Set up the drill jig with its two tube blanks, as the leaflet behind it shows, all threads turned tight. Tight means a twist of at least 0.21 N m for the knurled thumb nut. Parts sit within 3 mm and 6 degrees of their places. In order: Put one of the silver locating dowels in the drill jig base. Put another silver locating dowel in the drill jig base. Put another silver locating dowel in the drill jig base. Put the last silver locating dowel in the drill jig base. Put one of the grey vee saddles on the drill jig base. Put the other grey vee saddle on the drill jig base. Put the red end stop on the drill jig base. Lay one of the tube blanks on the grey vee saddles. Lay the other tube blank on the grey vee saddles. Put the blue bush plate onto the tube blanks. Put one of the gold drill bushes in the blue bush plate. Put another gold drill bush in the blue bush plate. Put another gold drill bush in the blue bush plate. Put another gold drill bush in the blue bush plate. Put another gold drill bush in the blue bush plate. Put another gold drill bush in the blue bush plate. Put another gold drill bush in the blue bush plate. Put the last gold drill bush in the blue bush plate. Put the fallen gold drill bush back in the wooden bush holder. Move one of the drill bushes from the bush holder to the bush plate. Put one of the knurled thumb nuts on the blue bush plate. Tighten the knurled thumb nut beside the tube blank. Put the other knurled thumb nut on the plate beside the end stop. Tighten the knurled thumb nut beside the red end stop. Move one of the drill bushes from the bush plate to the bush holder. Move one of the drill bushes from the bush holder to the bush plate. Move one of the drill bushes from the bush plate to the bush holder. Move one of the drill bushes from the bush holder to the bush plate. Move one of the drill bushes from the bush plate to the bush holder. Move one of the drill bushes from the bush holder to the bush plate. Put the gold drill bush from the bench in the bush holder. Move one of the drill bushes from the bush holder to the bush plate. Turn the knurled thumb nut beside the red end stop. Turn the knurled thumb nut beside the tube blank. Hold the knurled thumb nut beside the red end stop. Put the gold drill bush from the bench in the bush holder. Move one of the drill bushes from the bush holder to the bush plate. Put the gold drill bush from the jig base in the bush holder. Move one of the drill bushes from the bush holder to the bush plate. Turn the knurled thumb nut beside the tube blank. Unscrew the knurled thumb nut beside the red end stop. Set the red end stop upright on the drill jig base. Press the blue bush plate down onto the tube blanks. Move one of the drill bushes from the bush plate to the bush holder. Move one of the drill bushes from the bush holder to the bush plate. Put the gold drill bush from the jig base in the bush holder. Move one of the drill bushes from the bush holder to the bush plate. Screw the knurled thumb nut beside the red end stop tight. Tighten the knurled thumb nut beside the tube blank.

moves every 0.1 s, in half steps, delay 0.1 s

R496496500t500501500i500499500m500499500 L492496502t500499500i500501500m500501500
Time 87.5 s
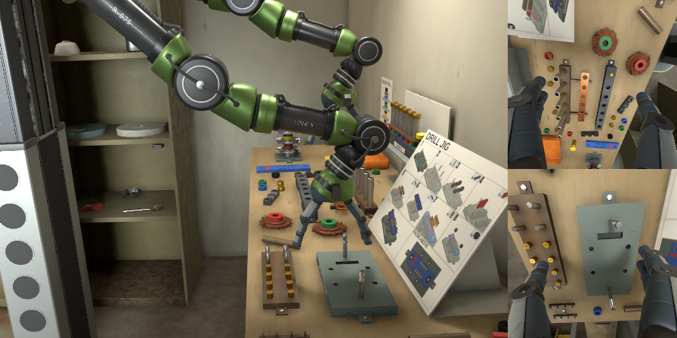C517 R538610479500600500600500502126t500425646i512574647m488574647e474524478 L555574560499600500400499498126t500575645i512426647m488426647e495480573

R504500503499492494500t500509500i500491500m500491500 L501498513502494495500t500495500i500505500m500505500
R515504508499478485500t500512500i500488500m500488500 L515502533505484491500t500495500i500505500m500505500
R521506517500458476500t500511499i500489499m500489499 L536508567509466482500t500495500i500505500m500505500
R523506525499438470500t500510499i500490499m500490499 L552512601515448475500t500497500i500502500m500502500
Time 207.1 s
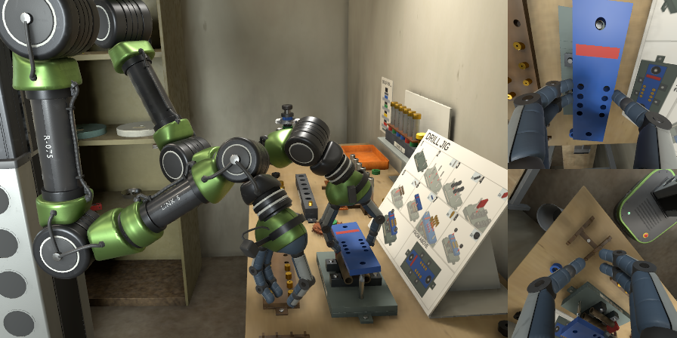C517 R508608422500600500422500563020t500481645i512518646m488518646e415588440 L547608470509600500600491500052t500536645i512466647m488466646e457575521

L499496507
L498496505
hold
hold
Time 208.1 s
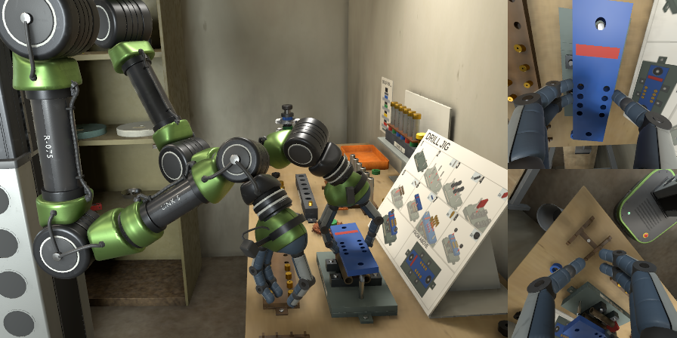C517 R508608422500600500422500563020t500481645i512518646m488518646e415588440 L546609471509600500600491499052t500536645i512466647m488466646e456575521

L503500501501500506500
L503500501500500513500
L501500502499500516500
L499502503499500516500
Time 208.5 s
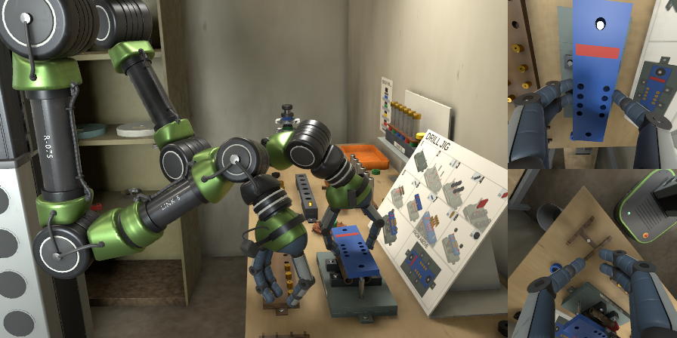C517 R508608422500600500422500563020t500481645i512518646m488518646e415588440 L546610471506600501600494499052t500536645i512466647m488466646e458574521

L499500503
L499500503501500506500
hold
hold
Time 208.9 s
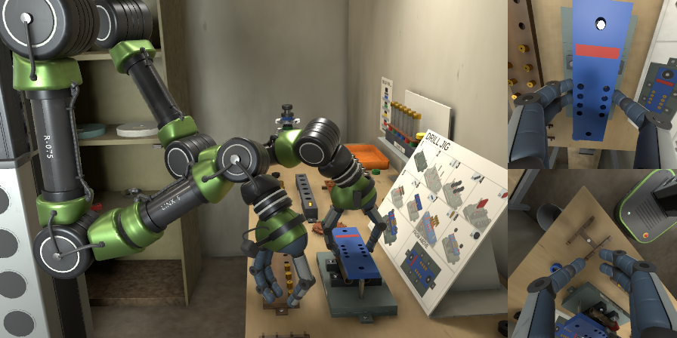C517 R508608422500600500422500563020t500481645i512518646m488518646e415588440 L547611471499600500600501499052t500536645i512466647m488466646e460573520

hold
hold
L498502501
L498510501
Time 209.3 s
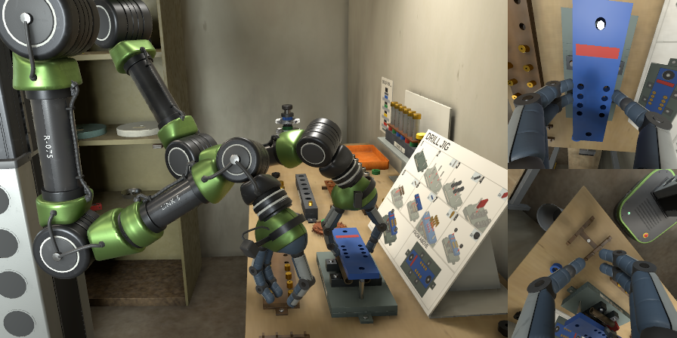C517 R508608422500600500422500563020t500481645i512518646m488518646e415588440 L547611471499600501600501499052t500536645i512466647m488466646e461572520

L496518502
L496522502
L496522502
L498520501
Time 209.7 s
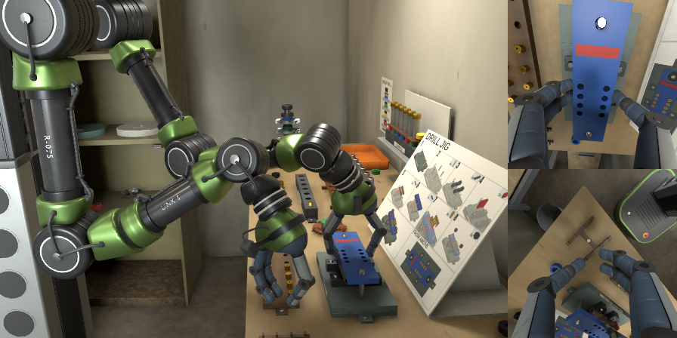C517 R508608422500600500422500563020t500481645i512518646m488518646e415588440 L547614471499600501600501499052t500536645i512466647m488466646e460573520

L498514501
hold
hold
hold
